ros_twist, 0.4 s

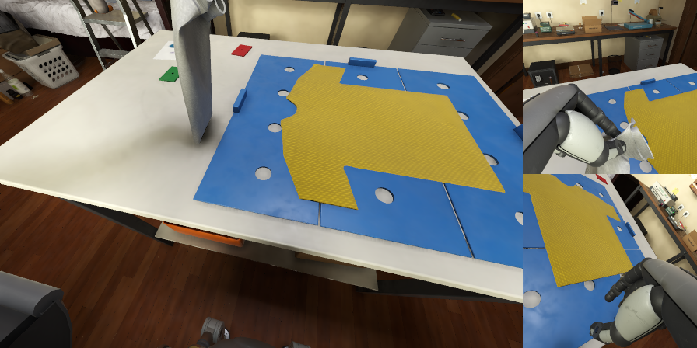R 602 -460 944, 0 0 -100, 81 58 0, 17, tips 12 18 105, 13 60 105, 5 37 62, -8 34 55, -18 33 50. L 665 160 1048, 0 -64 -77, -100 0 1, 0, tips 13 -28 104, 15 -41 105, 5 -38 53, -8 -36 47, -18 -35 43. Head 12 57. Camera 390 15 1084, 53 12 -84, 21 -98 0

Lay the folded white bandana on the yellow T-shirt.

right_twist: {linear: {x: 0.000, y: 0.000, z: 0.000}, angular: {x: 0.00, y: 0.00, z: 0.00}}
right_gripper: {position: 0.017}
right_thumb: {thumb_x: 0.000, thumb_y: 0.000, thumb_z: 0.000}
right_index: {index_x: 0.000, index_y: 0.000, index_z: 0.000}
right_middle: {middle_x: 0.000, middle_y: 0.000, middle_z: 0.000}
right_ring: {ring_x: 0.000, ring_y: 0.000, ring_z: 0.000}
right_little: {little_x: 0.000, little_y: 0.000, little_z: 0.000}
left_twist: {linear: {x: 0.046, y: -0.104, z: 0.116}, angular: {x: -0.15, y: -0.02, z: 0.00}}
left_gripper: {position: 0.000}
left_thumb: {thumb_x: 0.000, thumb_y: 0.000, thumb_z: 0.000}
left_index: {index_x: 0.000, index_y: 0.000, index_z: 0.000}
left_middle: {middle_x: 0.000, middle_y: 0.000, middle_z: 0.000}
left_ring: {ring_x: 0.000, ring_y: 0.000, ring_z: 0.000}
left_little: {little_x: 0.000, little_y: 0.000, little_z: 0.000}
head: {pan: 0.00, tilt: 0.00}
